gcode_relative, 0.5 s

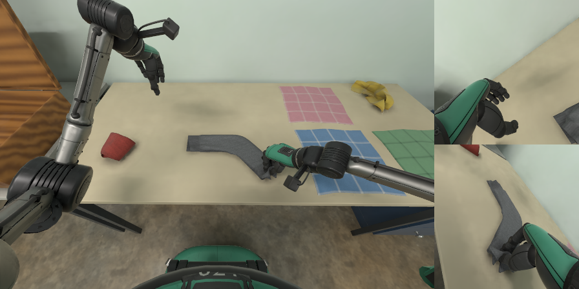R 401 -173 800, 3 2 -100, 81 59 4, 0, tips 15 35 126, 21 49 125, 6 51 126, -13 47 122, -28 49 110. L 584 182 1006, 0 1 -100, -100 -6 0, 51, tips 15 -14 124, 21 -79 125, 4 -80 125, -12 -80 121, -27 -82 109. Base. Head 0 45. Camera 135 0 1284, 61 0 -79, 0 -100 0

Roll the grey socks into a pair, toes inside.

T1 G91 G1 X2.9 Y3.6 Z17.0 A-7.8 B11.1 C-0.5 S0.0
